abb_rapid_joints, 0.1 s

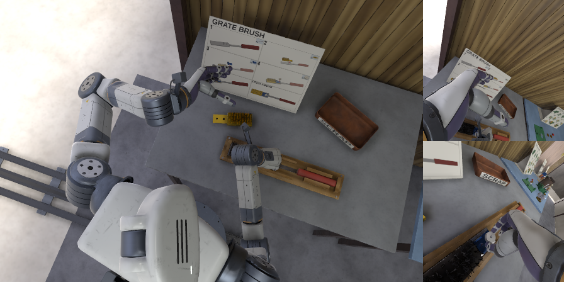R joints 8 6 -34 107 -29 -106 77, 455 -140 50, 0 0 -100, 61 -79 0, 13, tips 15 26 124, 15 66 125, 6 43 74, -10 41 66, -22 40 59. L joints 53 37 -38 144 34 -94 139, 478 62 451, 44 -83 -35, -80 -54 27, 96, tips 15 12 123, 21 -106 124, 4 -106 125, -13 -107 122, -28 -104 102. Torso joints 838. Base. Camera 121 -81 1300, 22 12 -97, 50 -86 1
T_ROB_R: MoveAbsJ [7.9,6.0,-34.4,107.0,-28.6,-105.7,77.1], vmax, fine, tool0;
T_ROB_R: g_MoveTo 13.3;
T_ROB_R: Set_thumb [15.1,26.2,124.0];
T_ROB_R: Set_index [14.8,65.8,125.3];
T_ROB_R: Set_middle [6.3,43.4,74.0];
T_ROB_R: Set_ring [-9.8,40.5,65.6];
T_ROB_R: Set_little [-21.5,39.5,59.4];
T_ROB_L: MoveAbsJ [53.2,36.6,-38.2,143.7,34.3,-94.2,138.6], vmax, fine, tool0;
T_ROB_L: g_MoveTo 96.0;
T_ROB_L: Set_thumb [15.0,12.0,123.1];
T_ROB_L: Set_index [21.1,-105.6,124.2];
T_ROB_L: Set_middle [4.0,-106.2,125.3];
T_ROB_L: Set_ring [-12.6,-106.9,121.5];
T_ROB_L: Set_little [-28.1,-104.4,102.2];
Set_torso [838.0];
Set_base [0.0,0.0,0.0];

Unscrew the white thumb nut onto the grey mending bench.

T_ROB_R: MoveAbsJ [6.3,18.1,-36.9,114.6,-13.9,-90.4,59.7], vmax, fine, tool0;
T_ROB_R: g_MoveTo 0.0;
T_ROB_R: Set_thumb [15.1,34.2,123.0];
T_ROB_R: Set_index [15.8,57.8,123.4];
T_ROB_R: Set_middle [6.3,43.2,71.3];
T_ROB_R: Set_ring [-9.8,40.5,62.7];
T_ROB_R: Set_little [-20.5,39.5,56.6];
T_ROB_L: MoveAbsJ [53.1,36.6,-38.3,143.7,34.2,-94.1,138.5], vmax, fine, tool0;
